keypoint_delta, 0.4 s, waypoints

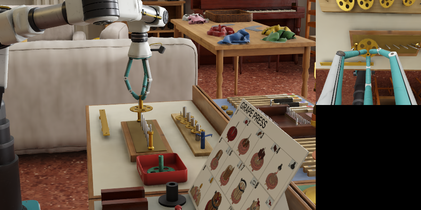R -69 469 1865, 0 100 0, -36 0 -93, 9, tips 0 -11 199, 8 4 200, -10 5 199. Camera 616, 0 26 97, 100 2 0

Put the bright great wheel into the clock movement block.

R500509500496500491503500508t500508497i491493496m509494496
